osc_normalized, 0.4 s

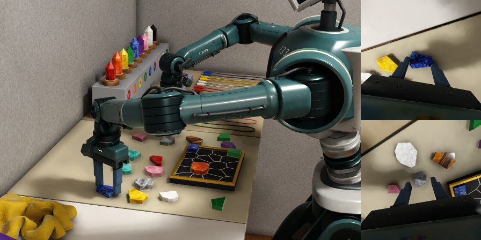R 472 -204 50, 0 1 -100, -99 15 0, 50. L 530 170 22, -1 0 -100, 91 -42 -1, 56. Base. Camera 17 1420 715, 24 -91 -35, -96 -26 3

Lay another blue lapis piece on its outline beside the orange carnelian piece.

[0.000, 0.000, 0.000, 0.000, 0.000, 0.000, 0.08, 0.000, 0.001, 0.048, 0.000, 0.000, 0.000, 0.11, 0.000, 0.000, 0.000]
